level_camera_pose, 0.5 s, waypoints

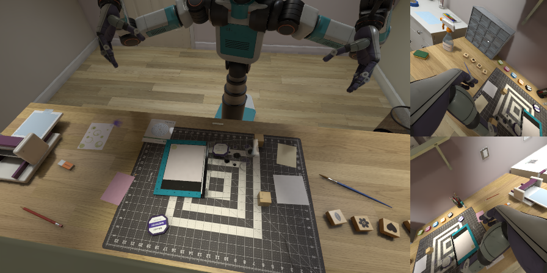R -249 302 563, 68 55 -49, -70 30 -64, 93, tips 15 -10 122, 21 103 119, 4 105 123, -13 105 119, -28 101 98. L 385 348 481, -78 53 -33, -58 -41 70, 93, tips 15 10 122, 21 -103 119, 4 -105 123, -13 -106 119, -28 -101 98. Camera 1403, -3 80 60, 100 3 0
R438576391568555451430530436093t500500500i500500500m500500500r500500500l500500500 L596587370422553467442459570093t500500500i500500500m500500500r500500500l500500500

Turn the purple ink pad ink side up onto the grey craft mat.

R438576391568555451430530436072i494500500m501439477r501440485l504457503
